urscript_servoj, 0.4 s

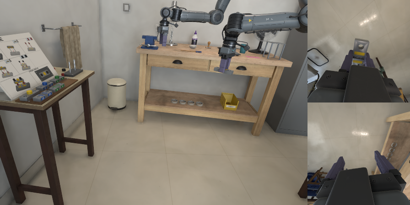R joints 12 1 4 83 1 -96 -5, 504 -282 1007, 0 0 -100, 0 -100 0, 94. L joints -6 30 -29 108 -81 -67 64, 244 193 951, 0 0 -100, -79 -61 0, 36. Torso joints 694. Base. Camera 810 1163 1210, -17 -89 -42, -99 15 7
servoj([0.2136, 0.0165, 0.0739, 1.4549, 0.0125, -1.6692, -0.0882]) # right
rq_move(0) # right
servoj([-0.1054, 0.5319, -0.5121, 1.8849, -1.4182, -1.1695, 1.1088]) # left
rq_move(158) # left
set_torso([0.694])
set_base([0.000, 0.000, 0.0000])

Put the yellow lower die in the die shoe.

servoj([0.2143, 0.0161, 0.0736, 1.4558, 0.0126, -1.6702, -0.0880]) # right
servoj([-0.1032, 0.5308, -0.5094, 1.8869, -1.4305, -1.1694, 1.1179]) # left
rq_move(254) # left
set_base([0.012, 0.003, -0.0131])
